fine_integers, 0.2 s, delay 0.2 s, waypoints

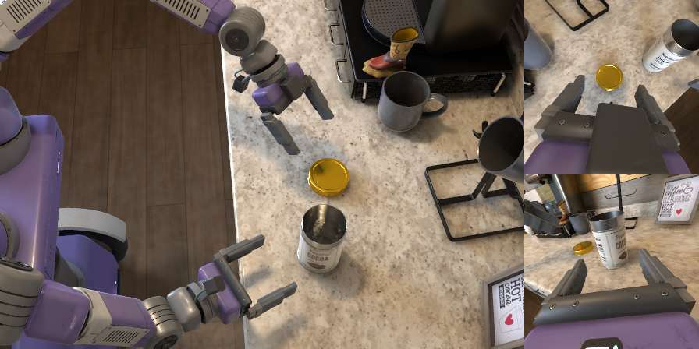R 572 -234 72, 89 44 -14, 44 -90 0, 94. L 664 11 118, 50 -50 -70, -71 -71 0, 94. Camera 511 -663 1099, 5 51 -86, 100 -9 0
57199,-23425,7241,-21146,-4916,-18365,9350,66418,1100,11767,24547,-10165,10210,9352

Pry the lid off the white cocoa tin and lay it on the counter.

done
